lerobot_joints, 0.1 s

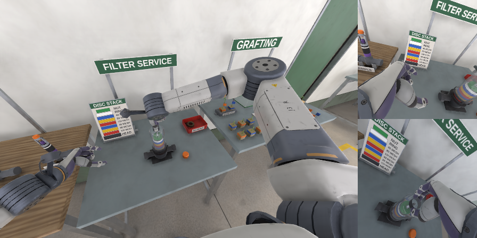R joints 106 28 -108 110 60 -76 97, 558 -64 240, 3 0 -100, 99 -14 3, 24, tips 15 27 124, 24 66 125, 6 66 125, -10 43 56, -22 42 51. L joints 25 69 -42 128 32 -38 104, 515 192 192, 26 -72 -64, -94 -33 -1, 49, tips 15 -3 124, 15 -90 126, 6 -43 74, -10 -40 66, -21 -39 60. Torso joints 729. Base. Camera 130 -29 649, 71 -26 -65, -34 -94 0
{"right_j1.pos": 106.0, "right_j2.pos": 27.8, "right_j3.pos": -108.1, "right_j4.pos": 110.5, "right_j5.pos": 60.2, "right_j6.pos": -76.5, "right_j7.pos": 97.2, "right_grip.pos": 25, "right_thumb_x.pos": 15.2, "right_thumb_y.pos": 27.1, "right_thumb_z.pos": 123.9, "right_index_x.pos": 23.6, "right_index_y.pos": 65.7, "right_index_z.pos": 125.3, "right_middle_x.pos": 5.9, "right_middle_y.pos": 65.7, "right_middle_z.pos": 124.6, "right_ring_x.pos": -10.0, "right_ring_y.pos": 43.2, "right_ring_z.pos": 55.5, "right_little_x.pos": -21.8, "right_little_y.pos": 41.5, "right_little_z.pos": 50.5, "left_j1.pos": 25.4, "left_j2.pos": 69.1, "left_j3.pos": -42.3, "left_j4.pos": 127.5, "left_j5.pos": 31.8, "left_j6.pos": -37.8, "left_j7.pos": 103.6, "left_grip.pos": 51, "left_thumb_x.pos": 14.7, "left_thumb_y.pos": -2.7, "left_thumb_z.pos": 124.1, "left_index_x.pos": 14.8, "left_index_y.pos": -90.1, "left_index_z.pos": 125.5, "left_middle_x.pos": 6.3, "left_middle_y.pos": -43.4, "left_middle_z.pos": 74.2, "left_ring_x.pos": -9.6, "left_ring_y.pos": -40.1, "left_ring_z.pos": 66.2, "left_little_x.pos": -21.4, "left_little_y.pos": -38.8, "left_little_z.pos": 59.9, "t1.pos": 728.8, "forward.pos": 0.0, "left.pos": 0.0, "turn_left.pos": 0.0}

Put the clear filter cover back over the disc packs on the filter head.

{"right_j1.pos": 105.4, "right_j2.pos": 27.4, "right_j3.pos": -109.6, "right_j4.pos": 110.4, "right_j5.pos": 58.9, "right_j6.pos": -75.4, "right_j7.pos": 98.4, "right_grip.pos": 9, "right_thumb_x.pos": 16.9, "right_thumb_y.pos": 41.6, "right_thumb_z.pos": 119.9, "right_index_x.pos": 22.2, "right_index_y.pos": 56.0, "right_index_z.pos": 122.5, "right_middle_x.pos": 5.7, "right_middle_y.pos": 58.4, "right_middle_z.pos": 121.8, "right_ring_x.pos": -10.4, "right_ring_y.pos": 42.6, "right_ring_z.pos": 55.7, "right_little_x.pos": -21.4, "right_little_y.pos": 41.5, "right_little_z.pos": 50.5, "left_j1.pos": 25.4, "left_j2.pos": 69.1, "left_j3.pos": -42.3, "left_j4.pos": 127.5, "left_j5.pos": 31.8, "left_j6.pos": -37.8, "left_j7.pos": 103.6, "left_grip.pos": 50, "left_thumb_x.pos": 14.7, "left_thumb_y.pos": -2.5, "left_thumb_z.pos": 124.1, "left_index_x.pos": 14.9, "left_index_y.pos": -90.0, "left_index_z.pos": 125.6, "left_middle_x.pos": 6.2, "left_middle_y.pos": -42.8, "left_middle_z.pos": 73.7, "left_ring_x.pos": -9.7, "left_ring_y.pos": -40.2, "left_ring_z.pos": 66.2, "left_little_x.pos": -21.2, "left_little_y.pos": -38.8, "left_little_z.pos": 59.9, "t1.pos": 729.0, "forward.pos": 0.0, "left.pos": -0.1, "turn_left.pos": 0.0}
